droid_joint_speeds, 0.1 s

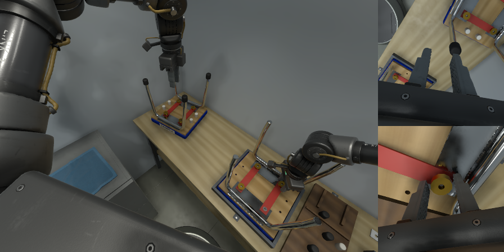R joints 84 32 -123 97 -59 -12 -125, 483 -292 74, 1 -8 -100, 99 16 0, 36. L joints 122 21 -126 81 -72 34 -125, 601 249 410, 0 -1 -100, 100 -2 0, 29. Torso joints 821. Base. Camera 124 25 753, 61 21 -76, 32 -95 0

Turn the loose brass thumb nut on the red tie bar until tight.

[0.00, 0.00, 0.00, 0.00, 0.00, 0.00, 0.00, 0.79, 0.00, 0.00, 0.00, 0.00, 0.00, 0.00, 0.00, 0.73, 0.000, 0.000, 0.000, 0.00]
